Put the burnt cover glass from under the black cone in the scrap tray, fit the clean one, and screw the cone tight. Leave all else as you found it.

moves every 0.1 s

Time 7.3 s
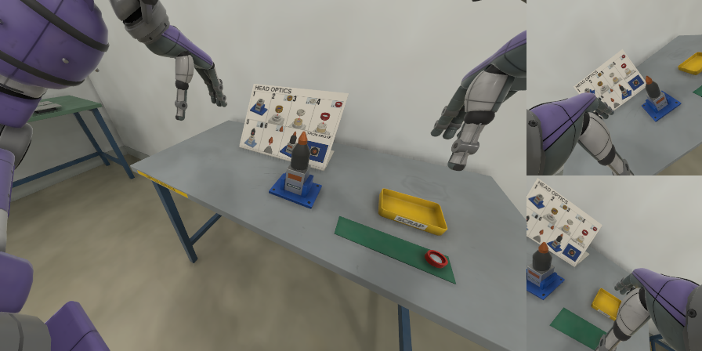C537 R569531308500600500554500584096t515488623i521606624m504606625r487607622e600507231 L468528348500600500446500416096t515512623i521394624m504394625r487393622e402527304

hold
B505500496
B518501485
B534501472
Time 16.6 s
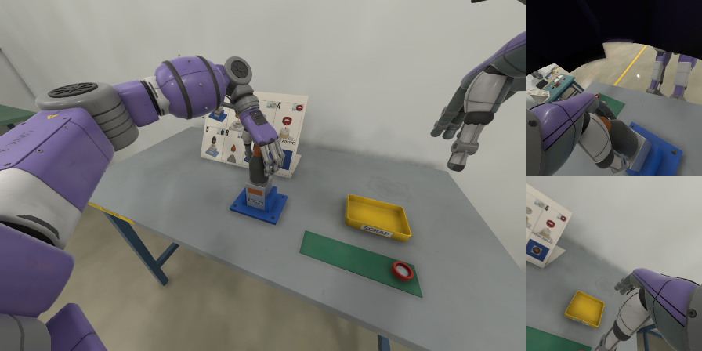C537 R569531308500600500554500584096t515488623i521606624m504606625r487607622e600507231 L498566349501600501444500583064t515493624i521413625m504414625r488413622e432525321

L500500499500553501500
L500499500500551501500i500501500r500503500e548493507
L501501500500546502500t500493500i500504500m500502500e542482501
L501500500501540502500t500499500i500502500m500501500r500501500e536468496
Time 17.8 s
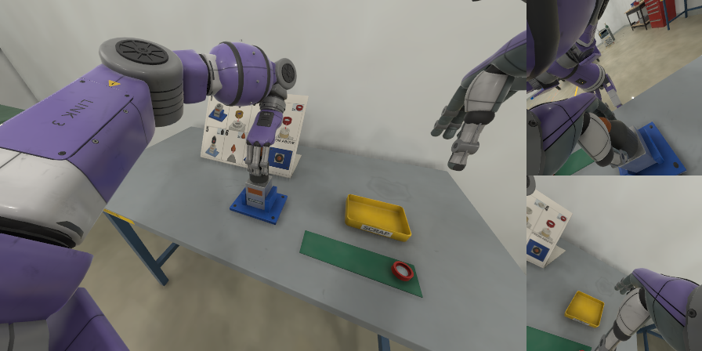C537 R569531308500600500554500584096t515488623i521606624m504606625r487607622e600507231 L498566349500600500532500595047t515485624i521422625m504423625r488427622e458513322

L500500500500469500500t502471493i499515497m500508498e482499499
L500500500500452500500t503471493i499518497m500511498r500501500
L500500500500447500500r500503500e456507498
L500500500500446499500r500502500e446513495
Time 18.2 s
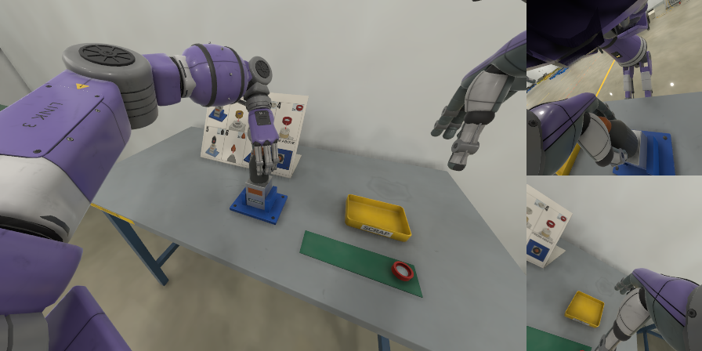C537 R569531308500600500554500584096t515488623i521606624m504606625r487607622e600507231 L498566349499600500466500594045t515484624i521423625m504424625r488429622e446514322

L499500500500445499500i499517497
L499500500500445500500t502474494i499516497m501509498
L500500500500447500500t502476495i500515497e449509482
L500500500501445500500t502478496i500514498m501509498
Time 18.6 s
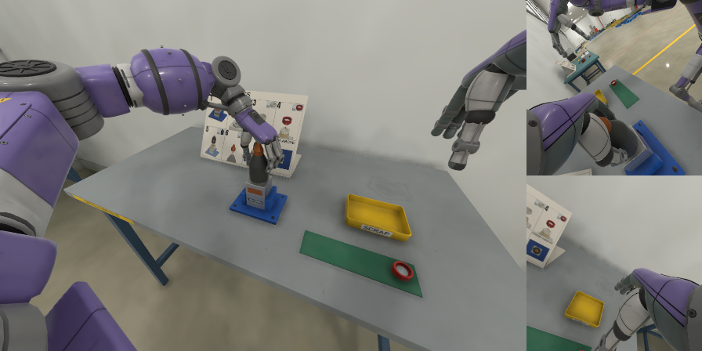C537 R569531308500600500554500584096t515488623i521606624m504606625r487607622e600507231 L498566349499600500409499541046t515484624i521423625m504424625r488429622e424518317

L499501500501446499500t502479496i499513498m500508498e457513479
L499500500501447499500t502480496i499512498
L500500500500451500500
L500501500500454500500t502479496e486506491
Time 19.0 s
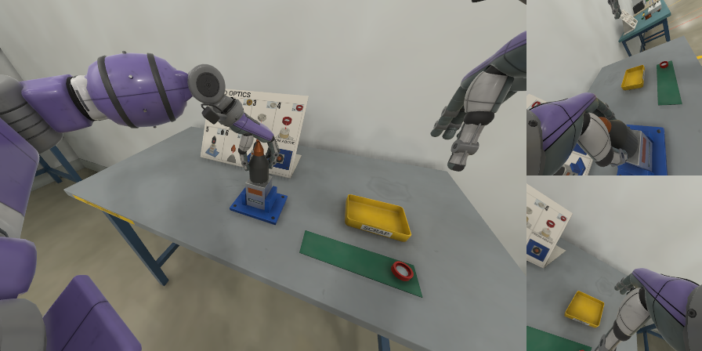C537 R569531308500600500554500584096t515488623i521606624m504606625r487607622e600507231 L498566349499600499406499467046t515484624i521423625m504424625r488429622e410522310

L500500500501454500500t502477495i499514497e494507497
L500500500501453501500t502475495i499515498m501509498
L500500500501450501500t502474494i499515497
L500500500501448500500i500516497
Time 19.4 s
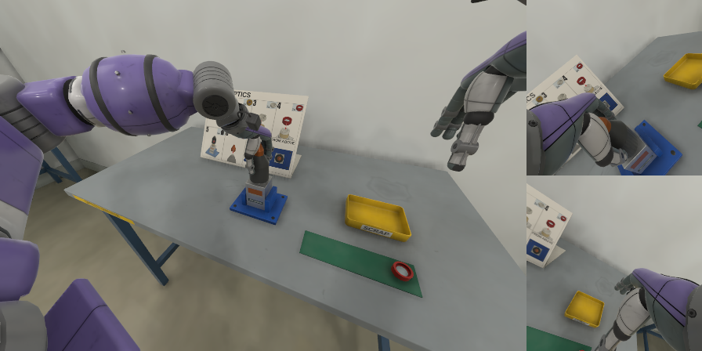C537 R569531308500600500554500584096t515488623i521606624m504606625r487607622e600507231 L498566349500600500451500413046t514484624i521423625m504424625r488429622e410522310

L500500500500446500500
L500500500500446501500i499515497
L501500500500446502500t503475495e549483519
L500500500500445502500e552483516
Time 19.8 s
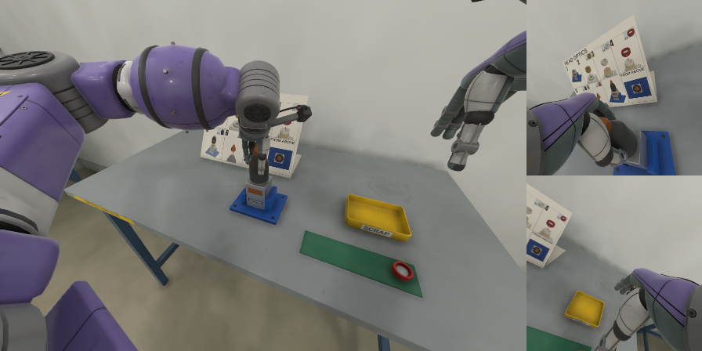C537 R569531308500600500554500584096t515488623i521606624m504606625r487607622e600507231 L498566349501600499528499404046t514484624i521423625m504424625r488429622e426516318

L500500500500446502500e550486512
L500501500500445501500t503476495i499514498e549483507
L500500500500446501500t503477495e546478501
L500500500500445501500e543480498
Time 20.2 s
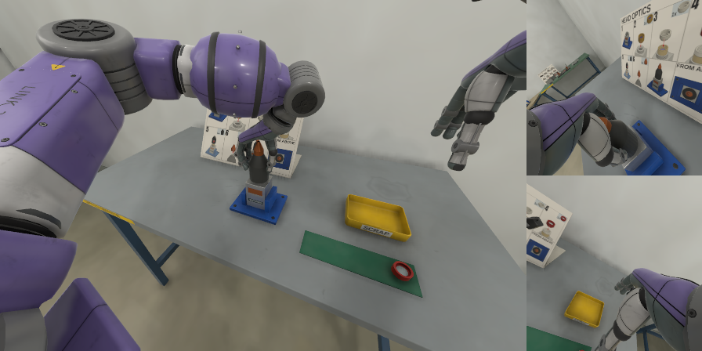C537 R569531308500600500554500584096t515488623i521606624m504606625r487607622e600507231 L498566349501600500589499455046t515484624i521423625m504424625r488429622e446508320

L500500500500446501500e538488498
L500500500500447501500t502478496i500513498m500508498e531496499
L500500501500463501500t500490499i500506499m500504499
L500500501500486500500t500501500i499500500m500499500
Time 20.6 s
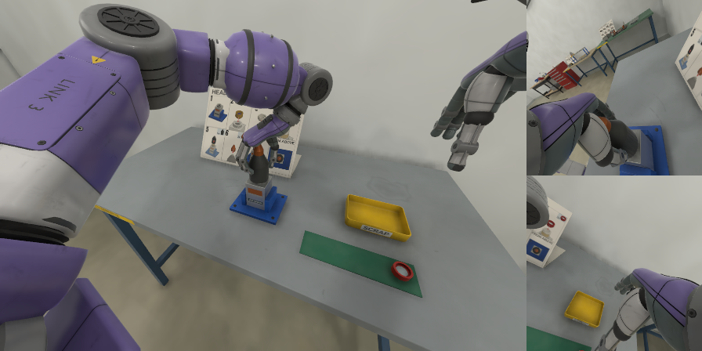C537 R569531308500600500554500584096t515488623i521606624m504606625r487607622e600507231 L498566349499600500599501516047t514485624i521422625m504423625r488429622e459506320

Li500499500r500499500
L500500500500503500500t501501500i500498500m500499500r500498500
L500500500500518500500t501501500i500498500m500498500r500497500
L500500500500539500500t501503500i500496500m500496500r500495500e484490496
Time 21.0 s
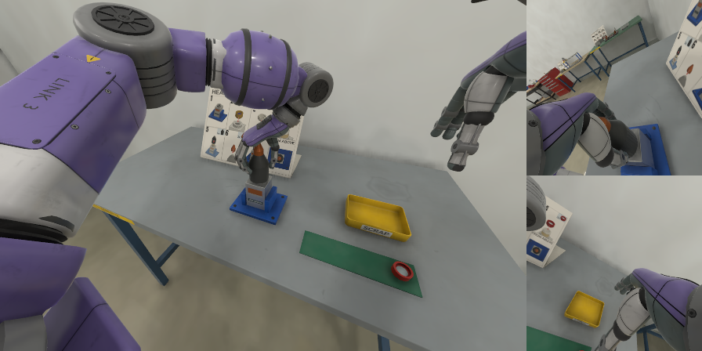C537 R569531308500600500554500584096t515488623i521606624m504606625r487607622e600507231 L498566349500600500600500497051t515487624i521420625m504421625r488427622e458505320

L500500500500550500500t500508500i500492500m500490500r500486500
L500500500500553500500t500506500i500494500m500493500r500487500
L500500500500553500500i500497500
L500500499500554500500e455511497
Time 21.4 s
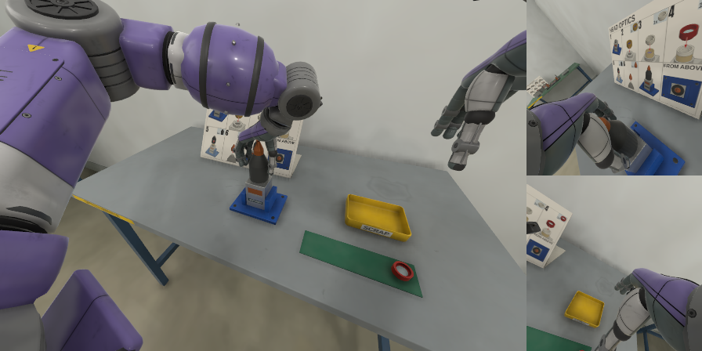C537 R569531308500600500554500584096t515488623i521606624m504606625r487607622e600507231 L498566349499600500568500426065t515493624i521413626m504413625r488413622e445503318

L500499499500554500500e449522497
L499500500499552499500e449530495
L499500500499553499500e448535491
L499501500500554500500
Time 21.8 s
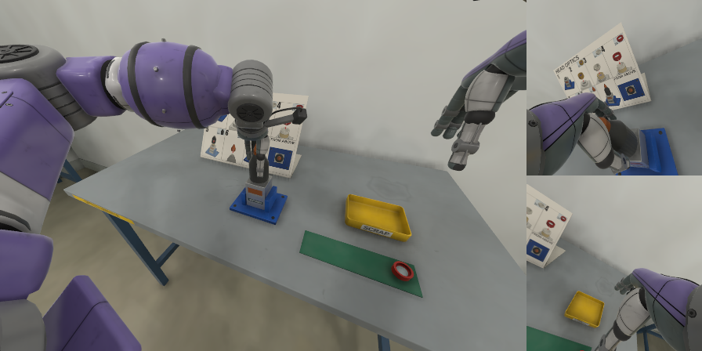C537 R569531308500600500554500584096t515488623i521606624m504606625r487607622e600507231 L498565349500600500496500400065t515493624i521413626m504413625r488413622e424514316

L499501501500554500500
L500500501500554499500
L499500501499551499500
L499500501499549499500
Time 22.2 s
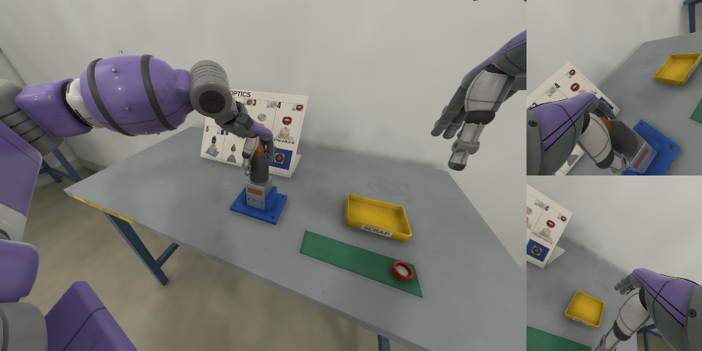C537 R569531308500600500554500584096t515488623i521606624m504606625r487607622e600507231 L498565349499600501426499433065t515493624i521413626m504413625r488413622e409523310

L500500501499548499500
L500500501499547499500e505502504
L500500501499548499500
L500501501499551500500
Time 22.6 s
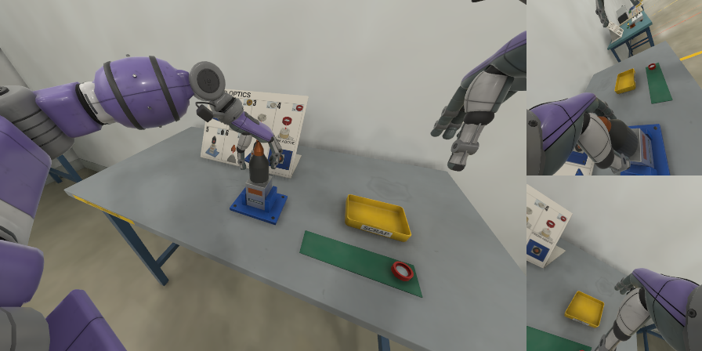C537 R569531308500600500554500584096t515488623i521606624m504606625r487607622e600507231 L497566349500600500400500498065t515493624i521413626m504413625r488413622e411525311

L501501500499553500500e532498519
L501500500499555500500
L501500500500554500500
L501500500500554500500e551497519
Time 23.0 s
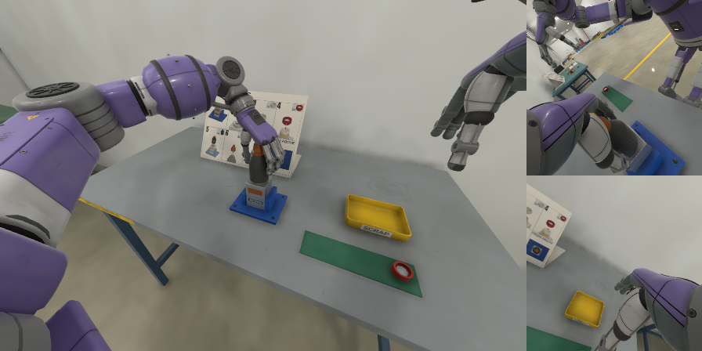C537 R569531308500600500554500584096t515488623i521606624m504606625r487607622e600507231 L498566349501600500429500570065t515493624i521413626m504413625r488413622e427525320

L501500500500553501500e553493515
L501500500500554501500
L500500499500551501500t500497500i500503500m500503500r500503500e547494507
L500500499500544502500t500493500m500502500e538479499
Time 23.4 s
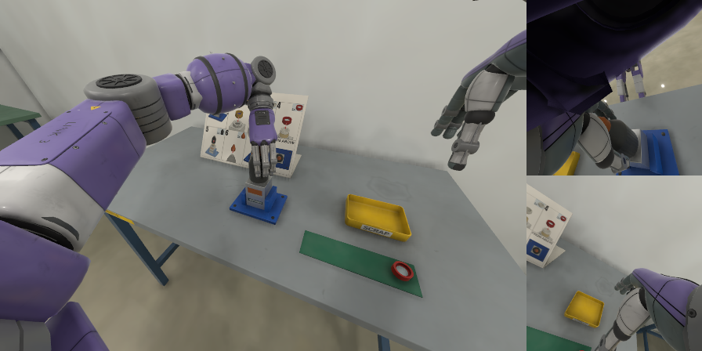C537 R569531308500600500554500584096t515488623i521606624m504606625r487607622e600507231 L498566349502600499498501600062t515492624i521415626m504415625r488415622e447523324

L500500500501540502500t500499500i500501500m500501500r500501500e534469495
L499499501501530501500t500495500i500504500m500505500r500505500e526472494
L500498501501517501500i500510500m500511500
L499500500501506501500i500506500m500505500r500505500
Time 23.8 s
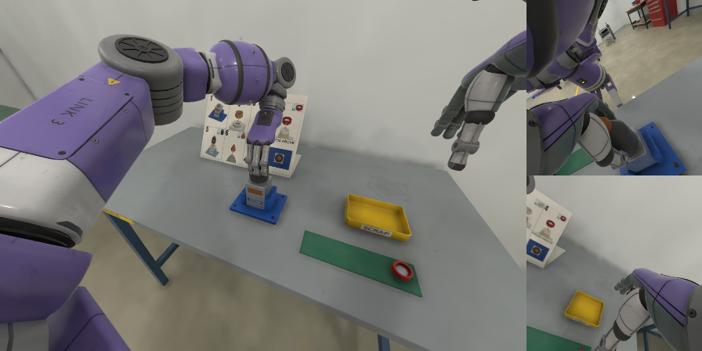C537 R569531308500600500554500584096t515488623i521606624m504606625r487607622e600507231 L498565349500600500534500594050t515487625i521421626m504422626r488420622e458513322

Lt500496500i500505500m500505500r500505500
L500500501500500500500t500494499m500502499r500508500
Lt501483498i500509499m500505499
Lt502473495i499516497m500508498
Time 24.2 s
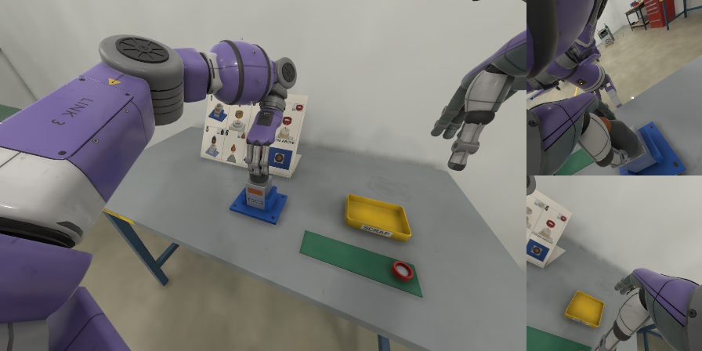C537 R569531308500600500554500584096t515488623i521606624m504606625r487607622e600507231 L498565349500600500534500594047t515484624i521422626m504423625r488427622e458513322

L500500500500490500500t502472494i499517497m501509498
L500500499500469500500t503472493i499519496m501512497r500502500e482500500
L500500500500452500500t503472493
L500500500500447500500r500502500e455508498
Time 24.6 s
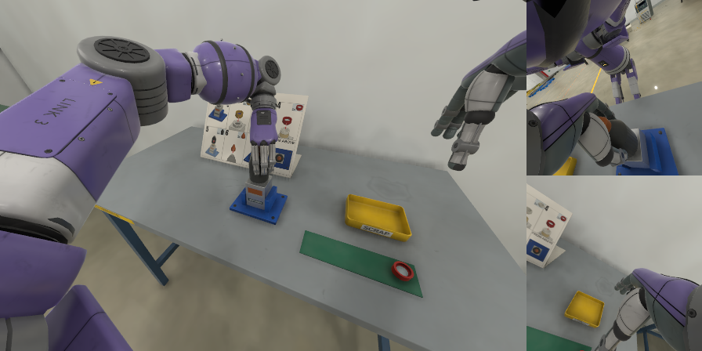C537 R569531308500600500554500584096t515488623i521606624m504606625r487607622e600507231 L498566349499600500485499599046t515484624i521423626m504424625r488430622e451513322

L499500500500444499500e445513496
L499500500500446499500
L499500500500445499500t502474494i499517497m500510498
L500500500500445499500t502476495i499516497e447511482
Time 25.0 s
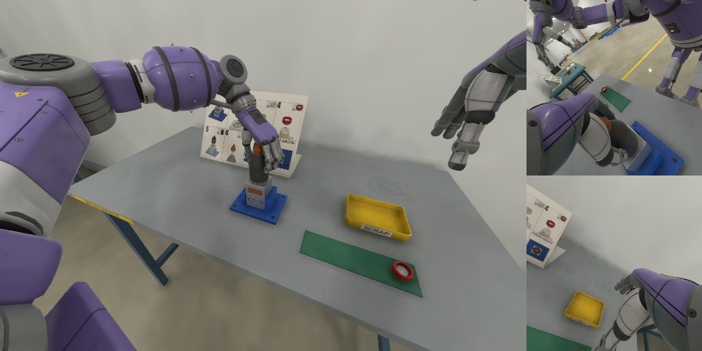C537 R569531308500600500554500584096t515488623i521606624m504606625r487607622e600507231 L498565349499600501419499558046t515484624i521423626m504424625r488430622e429517319

L500500500500446499500t502477495m500509498
L500500500500445499500t502478496i500515497e459512480
L500500500500448499500t502479496i500514497m501508498
L500500500500451499500t501480496i500514498
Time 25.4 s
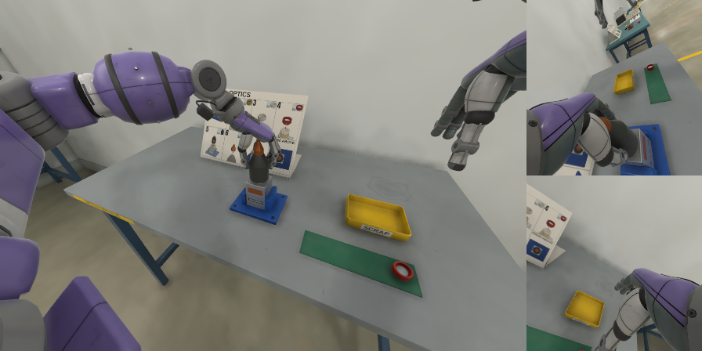C537 R569531308500600500554500584096t515488623i521606624m504606625r487607622e600507231 L498565349499600500401499483046t515484624i521423625m504424625r488430622e412521311

L500500500500454500500e485507491
L500500499500453500500t502478496e493509497
L500500500501453500500t503476495i499515497m500509498e503509504
L500500500501450500500i499516497
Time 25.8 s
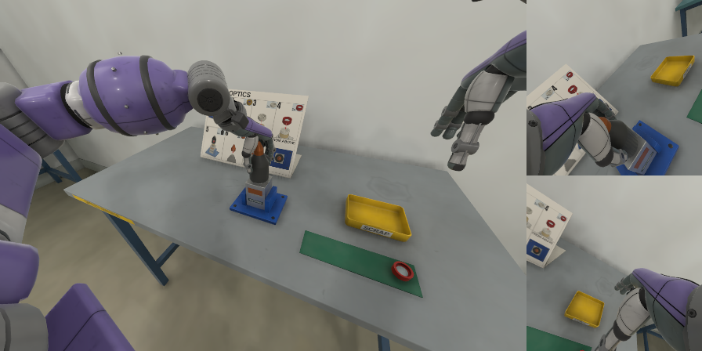C537 R569531308500600500554500584096t515488623i521606624m504606625r487607622e600507231 L498565349500600500436500424046t515484624i522423626m504424625r488430622e409524310

L500500500500449500500
L500500500500447501500t503475495
L500500500500445501500e544482520
L501500500501445501500e547479518
